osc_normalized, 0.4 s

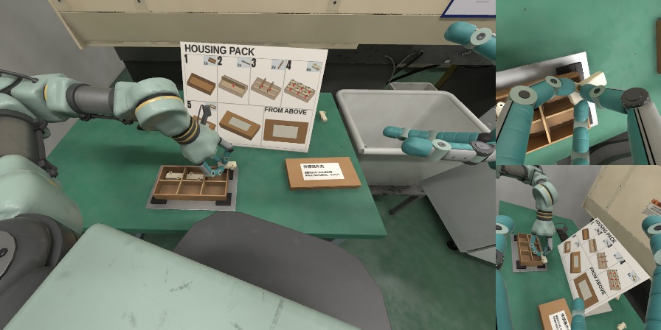R 359 -114 348, 19 98 -7, 98 -20 -4, 142, tips 0 -82 147, 71 41 147, -71 41 147. L 372 202 75, 27 -26 -93, 56 -74 37, 12, tips 0 10 142, 15 -5 145, -15 -4 145. Base. Head 19 53. Camera 94 25 502, 56 20 -81, 33 -94 0

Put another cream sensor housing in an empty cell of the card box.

[0.000, 0.002, 0.000, 0.000, 0.000, 0.000, -1.00, 0.000, 0.000, 0.000, 0.000, 0.000, 0.000, 0.000, 0.000, 0.000, -0.072, 0.103, -0.062, 0.009, 0.011, -0.189, 1.00, 0.000, 0.000, 0.000, 0.000, 0.000, 0.000, 0.000, 0.000, 0.000, 0.000, 0.000, 0.000, 0.000, 0.000]
